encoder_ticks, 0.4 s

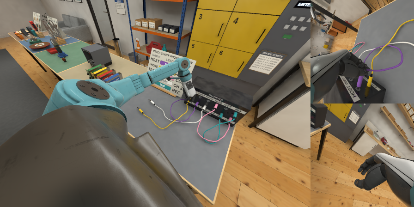R joints 107 90 -98 122 72 -63 37, 427 -403 1124, 0 0 -100, 100 0 0, 24, tips 15 27 124, 23 66 125, 7 67 125. L joints 47 43 -31 76 81 -85 -93, 525 322 978, 31 9 -94, 15 98 15, 0, tips 19 -47 124, 28 -51 126, 10 -55 126. Torso joints 395. Base. Head 55 48. Camera 85 63 1449, 39 54 -74, 82 -58 0
3266,3070,928,3436,2863,1331,2463,24,15,27,124,23,66,125,7,67,125,2588,2541,1692,2908,2972,1084,991,0,19,-47,124,28,-51,126,10,-55,126,395,0,0,2048,2670,2597

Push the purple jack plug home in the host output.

3265,3066,927,3432,2863,1332,2464,25,15,27,124,24,66,125,7,67,125,2623,2517,1684,2841,2961,1084,957,0,18,-75,110,19,-36,120,5,-39,118,395,0,0,2048,2669,2597
